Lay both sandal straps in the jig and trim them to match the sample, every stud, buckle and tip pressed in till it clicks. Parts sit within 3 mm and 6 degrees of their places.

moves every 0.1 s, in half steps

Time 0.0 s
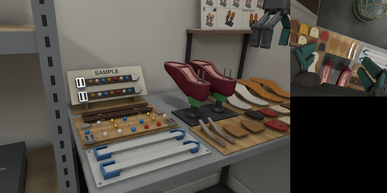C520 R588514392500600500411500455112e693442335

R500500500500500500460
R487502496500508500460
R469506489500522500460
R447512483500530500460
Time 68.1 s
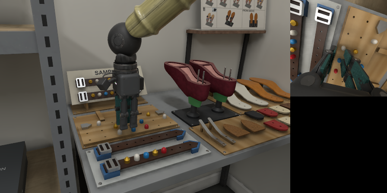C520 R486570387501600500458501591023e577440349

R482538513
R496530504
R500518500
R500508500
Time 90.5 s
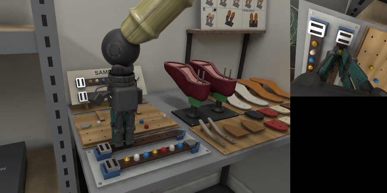C520 R486571368500600500458500591012e573434343

R499502501
R500506500
R500510500
R500514500
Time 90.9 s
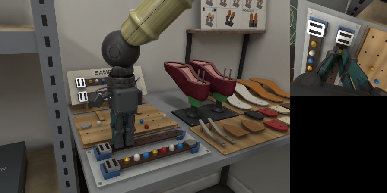C520 R486573368500600500458500591012e572435343

R500520500
R500526500
R500528500
R500524500
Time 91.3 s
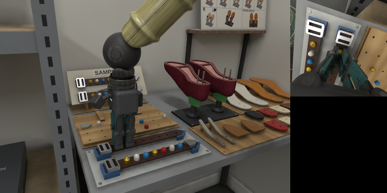C520 R486573368499600500458500591012e572435343

R500514500
R500504500e496502499
R500502500e496502499
Re496500499
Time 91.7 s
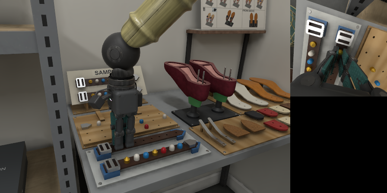C520 R486573368500600500458500591012e572435343

hold
hold
R500502500501500499511
hold
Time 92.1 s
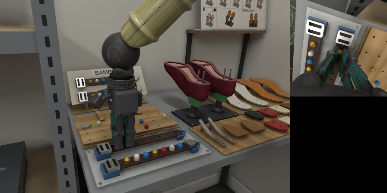C520 R486574368500600500458500591017e572435343

hold
hold
R500498500
R497482503
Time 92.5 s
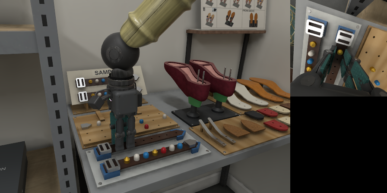C520 R486573368500600500458500591023e572435342

R493464510e516492501
R478464537e510510513
R463478567e493532521
R448494586e476552527
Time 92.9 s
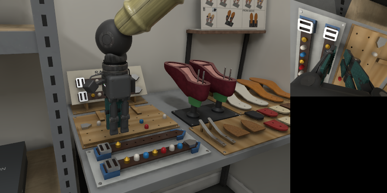C520 R480567378500600500458500591023e573437345

R444500590e468564527
R445502592e464568526
R446506590e461572523
R459524569
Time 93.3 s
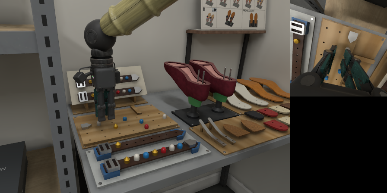C520 R468568398501600500458501591023e565452351

R475542540501500501500
R489538517
R497526506
R500514500
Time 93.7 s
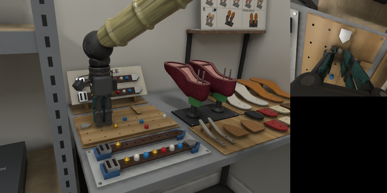C520 R466575401500600500458500591023e561460352

R500508497
hold
R500500500
hold
hold
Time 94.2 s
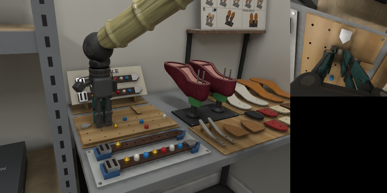C520 R466575401500600500458500591023e560461352

R500500500500500500477
hold
hold
hold
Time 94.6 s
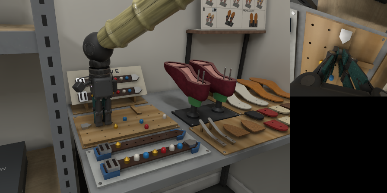C520 R466575401500600500458500591012e560461352

R500498500
R503484497
R507472490
R522472471
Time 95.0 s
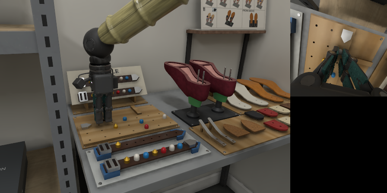C520 R467572399500600501458499591012e561458352

R540480453e538448492
R553490440e544444492
R555496434e539444488
R555500431e536446485
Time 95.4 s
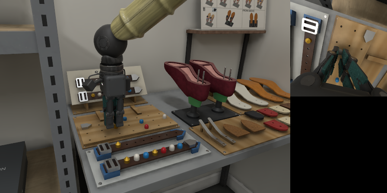C520 R478570386500600501458499591012e570445349

R555500431e534450482
R554500438e529454481
R547500445e524462484
R535502458
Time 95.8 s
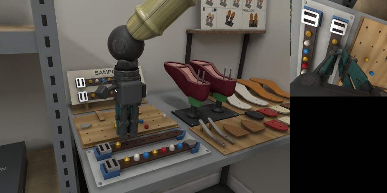C520 R489570373500600501458499591012e576435345

R523506470
R512506484
R504506496
hold
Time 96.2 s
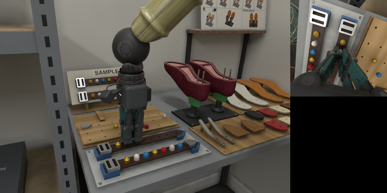C520 R492571370500600500458500591012e577433344

R500502500
hold
hold
R500504500
R500510500
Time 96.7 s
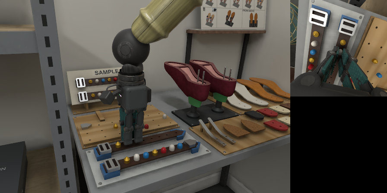C520 R492572370500600500458500591012e577433344

R500512500
R500512500
R500516500
R500526500
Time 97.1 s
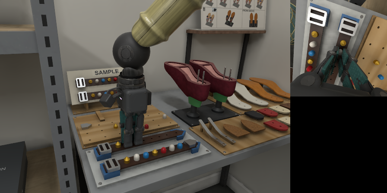C520 R492573370499600500458499591012e576434344

R500526500e493516507
R500524500
R500514500
R500504500
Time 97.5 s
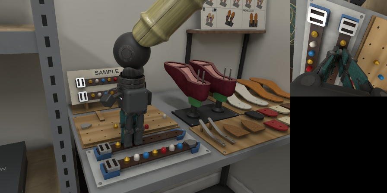C520 R492573370499600500458500591012e577434345

R500502500
hold
hold
R500502500500500500512
hold
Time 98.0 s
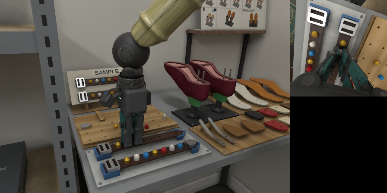C520 R492573370500600500458500591014e576434344

hold
hold
R499492501
R500476503
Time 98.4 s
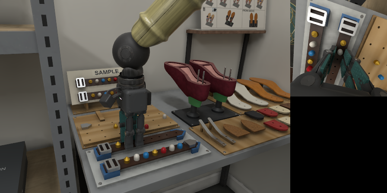C520 R492573370500600500458500591024e576434344

R498468520
R494474547e516512518
R490486571e513530529
R489496586e506538531
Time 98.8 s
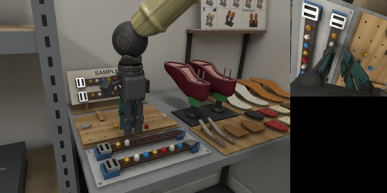C520 R490568380500600500458500591024e580436347

R487498588e501544531
R487500588e496546530
R490504588e493546527
R490506588e491550527
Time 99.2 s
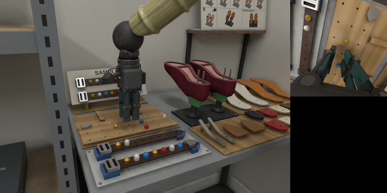C520 R488568399500600500458500591024e579446354

R489514572
R492530545
R496536521
R499528507
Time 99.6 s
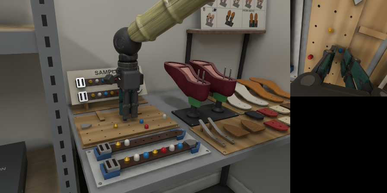C520 R486573410500600500458500591024e576455357

R500518500
R500508500
hold
hold
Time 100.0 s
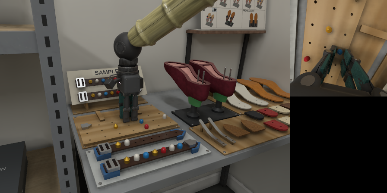C520 R487575411500600500458500591024e576456358

hold
R499500499500500500476
hold
R500500500
hold
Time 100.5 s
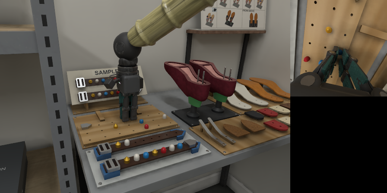C520 R486575411500600500458500591012e575456358

hold
hold
R500492497
R501476496
R507470479e517474494
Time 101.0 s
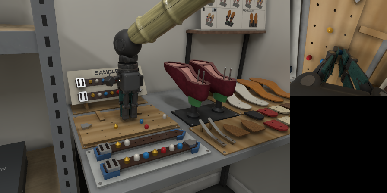C520 R487572410500600501458499591012e576454357

R513476452
R521488432
R524494420e518450478
R524498418e515454478
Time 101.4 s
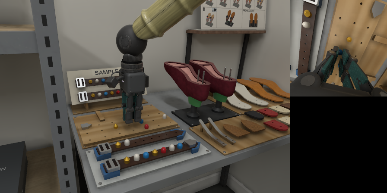C520 R491570394500600501458499591012e580444353

R525500416e512456476
R523500419e508460474
R520500427e507464476
R517502442e502472480
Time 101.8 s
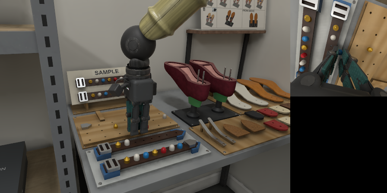C520 R496570378500600501458499591012e582435347

R512504456e501482487
R507506473
R503508489
hold
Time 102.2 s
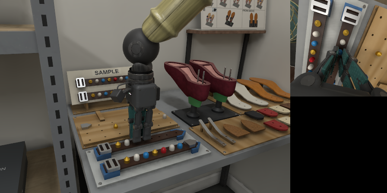C520 R497571373500600500458500591012e582432345

R500502500
hold
hold
R499504499
R499508499
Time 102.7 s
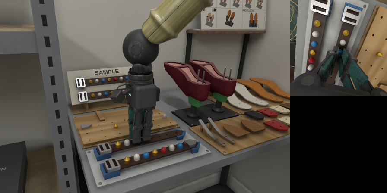C520 R497572373500600500458500591012e582432345

R500510500
R500512500
R500518500
R499526499
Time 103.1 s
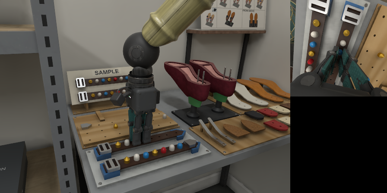C520 R497573373499600500458499591012e581433346

R500526500
R500524500
R500514500
R500506500
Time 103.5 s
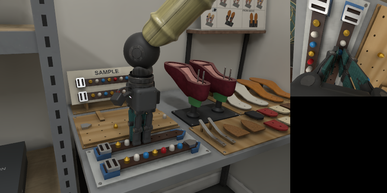C520 R497573373499600500458500591012e581433346

R500502500
hold
hold
R500502500500500500511
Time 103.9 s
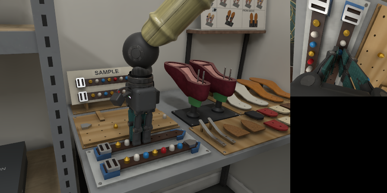C520 R497573373500600500458500591012e580433345

hold
hold
hold
R499492501e507502504
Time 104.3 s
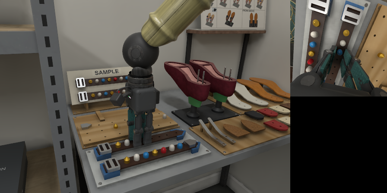C520 R497573373500600500458500591023e580433345

R495476509e511498503
R481470529e506504506
R461478554e489526514
R448492575e474548525
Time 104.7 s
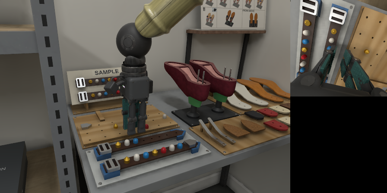C520 R491568381500600500458500591023e581435347

R439500586e465558528
R445508577e462560525
R460524556e466556520
R477532533
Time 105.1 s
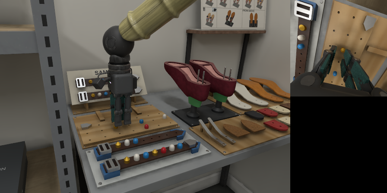C520 R481572396501600500458501591023e574448352

R489528514
R497520503
R501510499
R501504499500500500500
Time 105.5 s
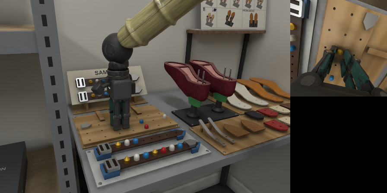C520 R481575397500600500458500591023e571451353

R500500500
hold
hold
R500500500500500500477
hold
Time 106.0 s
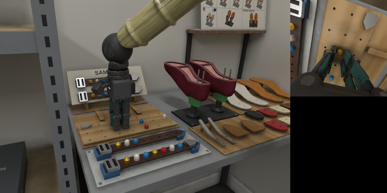C520 R480575397500600500458500591019e571452353

hold
hold
R501496499
R503482497
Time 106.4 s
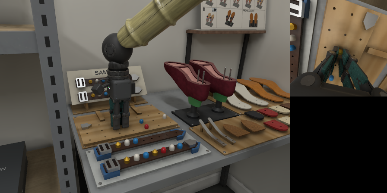C520 R481575397500600500458500591012e571451353

R507468493
R526470475e528464491
R546480455e541452489
R561490442e545446485
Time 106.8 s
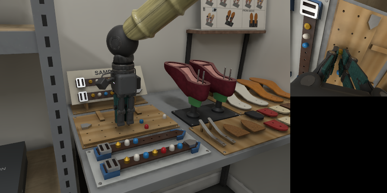C520 R486570392500600500458500591012e577443351

R565496438e542448482
R563500441e538456484
R554502449e532462484
R540506464e521476490
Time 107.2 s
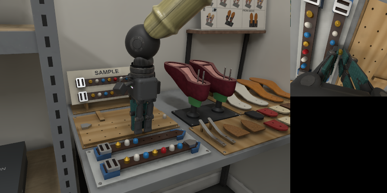C520 R499569379500600500458499591012e585433347

R526510475e511488494
R512510487e504498499
R504508496e499502501
R500504500e499502501
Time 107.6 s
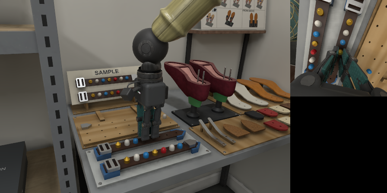C520 R503571376500600500458500591012e586432347

Re499500501
hold
hold
R500504500
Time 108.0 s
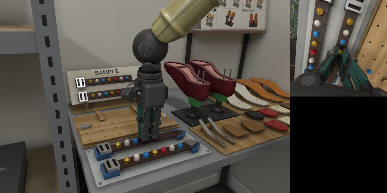C520 R503572376500600500458500591012e586432347

R500506500
R500510500
R500514500
R500518500
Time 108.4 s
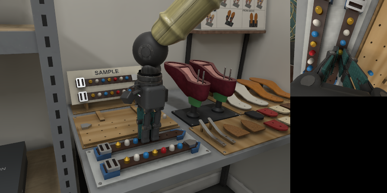C520 R503573376500600500458500591012e585432347

R500526500
R500528500
R500526500
R500514500
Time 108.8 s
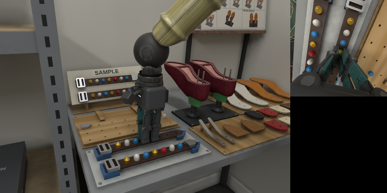C520 R503574376499600500458500591012e586433347

R500504500e497500497
R500502500e499500499
Re499500499
hold
hold
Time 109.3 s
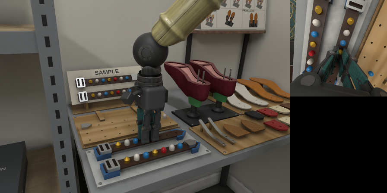C520 R503574376500600500458500591012e585433347

R500500500500500500511
hold
hold
hold
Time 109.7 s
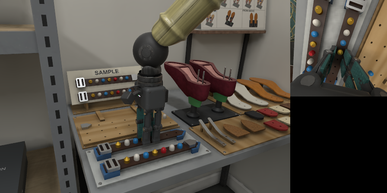C520 R503574376500600500458500591023e585433347

R500500500
R500484503
R502470510
R503468534e523500508
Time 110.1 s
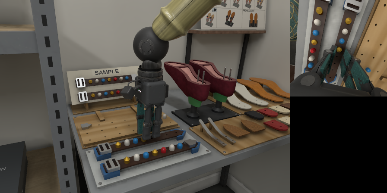C520 R503569377500600500458500591023e587431346

R505478564e526516522
R509494583e520530531
R509508583e512538531
R505522561e502538527
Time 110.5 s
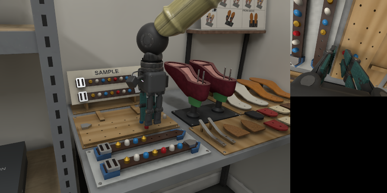C520 R505569394500600500458500591023e591437352

R504534537e493532521
R502534516e490522513
R500524503e492512506
R499512499e494506500
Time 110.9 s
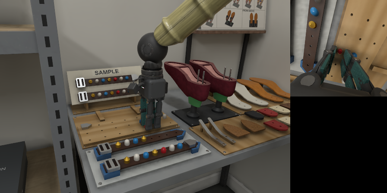C520 R505575397500600500458500591023e590442356

Re497502500
hold
R500500500
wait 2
R500500500500500500477
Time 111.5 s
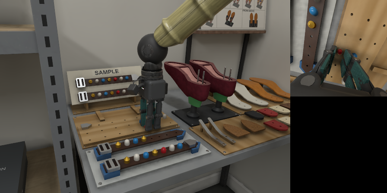C520 R505576397500600500458500591023e590443356

hold
hold
hold
R500498497
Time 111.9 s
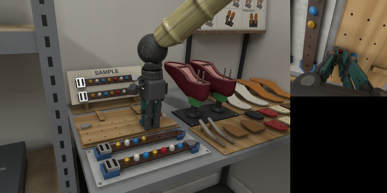C520 R505576397500600500458500591012e590443356

R501484496
R501472490
R505472466
R510482443e508464477
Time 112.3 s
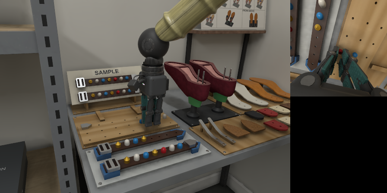C520 R506571394500600500458500591012e591438353

R511490433e508466477
R513498435e504470479
R510502449e500478483
R506506465e498488490
